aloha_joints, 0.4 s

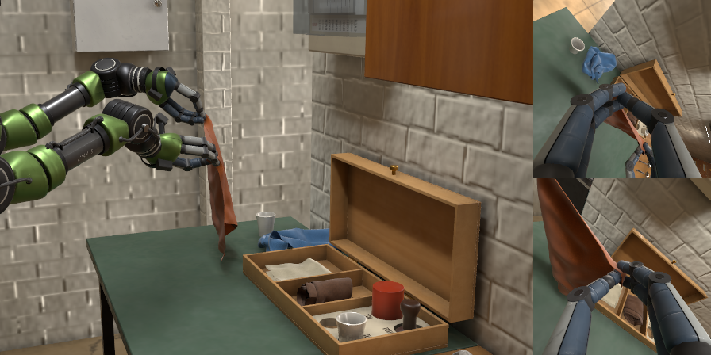R joints -37 -13 118 12 -53 51, 507 46 289, 95 19 -25, 31 -70 64, 0, tips 0 -5 145, 12 1 147, -12 1 147. L joints 24 -13 126 74 -62 92, 538 246 353, 77 -19 -61, 36 -66 66, 0, tips 0 1 144, 12 -4 147, -12 -2 145. Torso joints 772. Base. Camera 101 -1365 586, 34 91 -23, 94 -35 0
[0.411, -0.223, 2.207, 1.287, -1.084, 1.604, 0.00, 0.000, 0.001, 0.144, 0.012, -0.004, 0.147, -0.012, -0.002, 0.145, -0.638, -0.227, 2.058, 0.207, -0.931, 0.896, 0.00, 0.000, -0.005, 0.145, 0.012, 0.001, 0.147, -0.012, 0.001, 0.147, 0.772, 0.000, 0.000, 0.000]

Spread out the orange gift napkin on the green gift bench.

[0.402, -0.282, 2.144, 1.293, -1.092, 1.312, 0.00, 0.000, -0.020, 0.131, 0.012, 0.015, 0.137, -0.012, 0.014, 0.137, -0.661, -0.123, 2.124, -0.029, -1.221, 0.952, 0.00, 0.000, 0.018, 0.131, 0.012, -0.018, 0.136, -0.012, -0.019, 0.135, 0.772, 0.000, 0.000, 0.000]
